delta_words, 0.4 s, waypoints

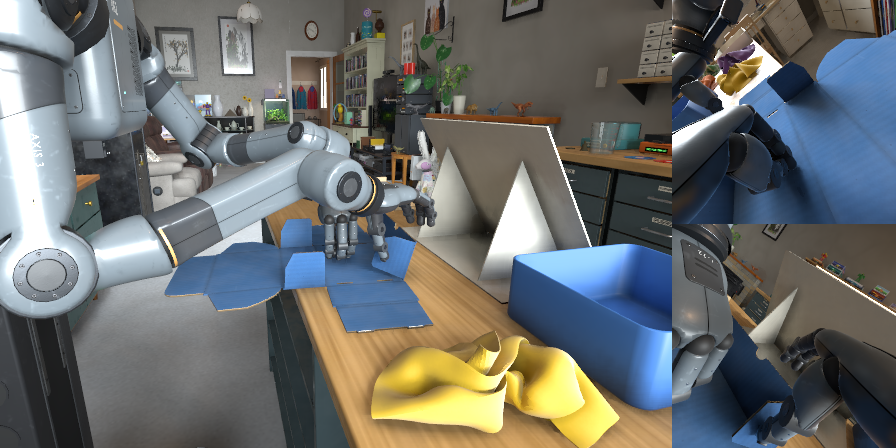R 112 224 718, 32 89 33, 63 -46 62, 84, tips 16 -4 124, 28 96 125, 6 97 125, -17 96 121. L -9 280 779, 0 100 -1, -22 1 98, 0, tips 13 -47 119, 23 -44 121, 6 -54 122, -13 -51 121. Base. Camera 1096, 0 27 96, 100 1 0

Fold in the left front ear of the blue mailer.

R right 9 down 6 away 2 tipnear 4 cw 8 tipleft 5 close 1t501501500i500500500m500500500r500500500 L right 1 down 11 away 5 tipaway 1t508475486i499515492m500508497r500500500 B500500500
